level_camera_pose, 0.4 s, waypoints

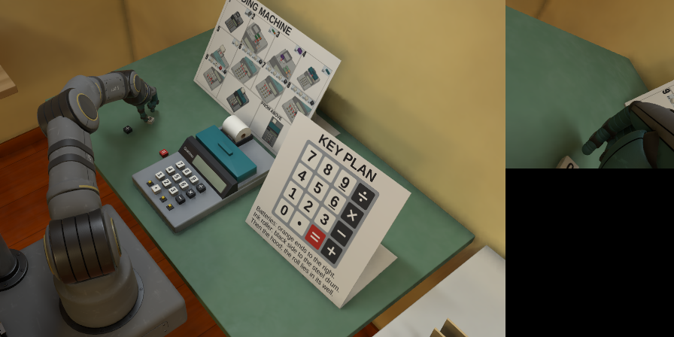R -270 1069 1146, 0 100 0, 33 1 94, 16, tips 13 19 104, 13 59 105, 5 36 62. Base. Camera 1101, 1 75 66, 100 -1 0
R433767536500600500533501594016t500500500i500500500m500500500 B500500500

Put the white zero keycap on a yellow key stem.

R433771537500600500534500594010t500505500i500495500
